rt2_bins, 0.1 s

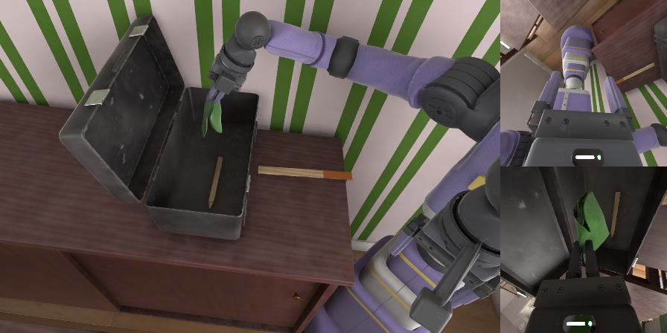R 287 -532 243, 31 -31 -90, -64 63 -43, 5. L 326 -27 338, 0 0 -100, 0 -100 0, 68. Camera 591 -60 707, -41 -46 -78, -78 63 4

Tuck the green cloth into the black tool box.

0 128 128 125 129 129 127 255 128 128 128 128 128 128 0
